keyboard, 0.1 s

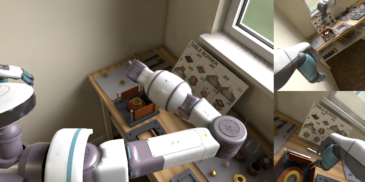R 99 949 826, 0 100 2, 93 -1 37, 24, tips 21 36 152, 34 81 154, 9 80 154. L -543 842 753, 0 100 1, -87 0 -48, 58, tips 21 -19 153, 30 -97 154, 6 -97 155. Base. Camera 1100, 0 75 66, 100 0 0

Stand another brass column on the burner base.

R> a2 w21 q3 z9
